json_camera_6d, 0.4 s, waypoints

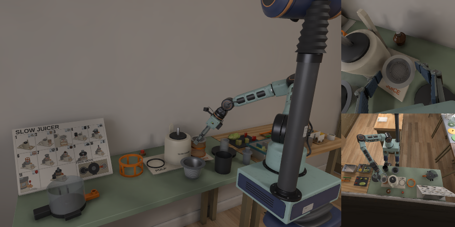R 171 151 1407, -52 73 44, 38 -26 88, 108. Base. Camera 1401, 1 -96 -29
{"arm": {"position": [0.171, 0.151, 1.407], "rotation": [-0.761, -0.633, 0.141, 0.384, -0.265, 0.885], "gripper": 0.108}, "base": [0.000, 0.000, 0.000]}

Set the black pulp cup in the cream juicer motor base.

{"arm": {"position": [0.186, 0.139, 1.391], "rotation": [-0.769, -0.623, 0.141, 0.376, -0.263, 0.889], "gripper": 0.108}, "base": [0.000, 0.000, 0.000]}
